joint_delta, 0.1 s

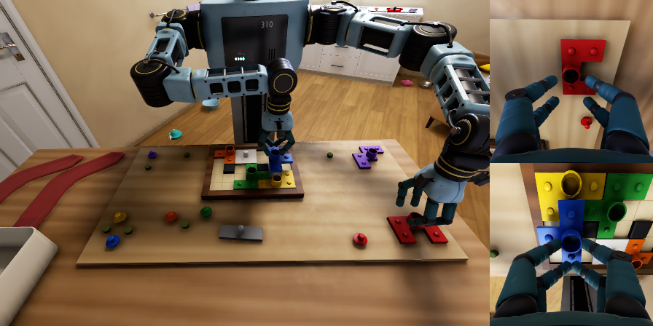R joints 78 9 -88 102 -99 93 2, 349 52 97, -5 -1 -100, 1 -100 1, 24, tips 19 -20 131, 19 21 131, -19 7 127, -19 -7 126. L joints 86 48 -99 63 -85 78 14, 571 362 67, -1 -5 -100, 100 0 -1, 38, tips 19 27 131, 19 -27 131, -19 -27 131, -19 27 131. Torso joints 676. Base. Camera 881 -23 522, -74 -3 -67, 0 100 -4

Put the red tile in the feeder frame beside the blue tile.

R499499497503494496508486t500505498i500492497m500506503r500494503 L497500499502497495501499t500501500i500500500m500500500r500500500 B500500500
